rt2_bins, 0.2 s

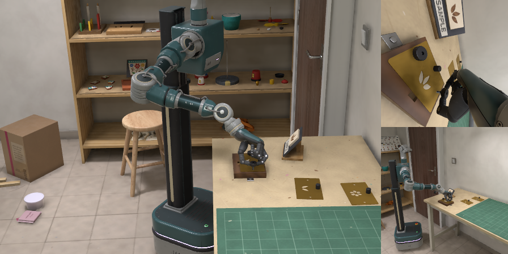R 556 -458 40, 31 -51 -80, 82 57 -4, 11, tips 18 29 107, 18 63 108, 7 45 62, -10 43 56, -22 41 51. Base. Camera 1340 -2020 960, -51 76 -40, 84 54 -4

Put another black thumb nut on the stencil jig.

0 128 129 125 127 129 128 255 128 128 128 128 128 128 128 128 128 128 128 128 128 128 128 128 128 128
